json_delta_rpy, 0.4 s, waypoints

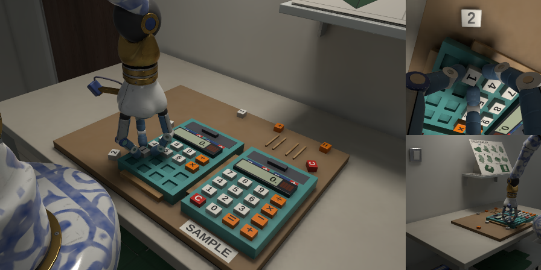R 379 97 859, 2 2 -100, 100 -6 2, 24, tips 0 -19 147, 18 10 147, -17 10 146. Base. Camera 17 -328 1252, 66 51 -55, 64 -77 5

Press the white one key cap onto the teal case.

{"arm": {"position": {"x": -0.9, "y": -1.0, "z": 11.0}, "grip": 0.20, "thumb": {"thumb_x": 0.0, "thumb_y": -3.0, "thumb_z": 0.0}, "index": {"index_x": 1.6, "index_y": 0.7, "index_z": 0.0}, "middle": {"middle_x": -1.1, "middle_y": 0.7, "middle_z": 0.0}}, "base": {"forward": -0.1, "left": 0.1, "turn_left": 0.0}}
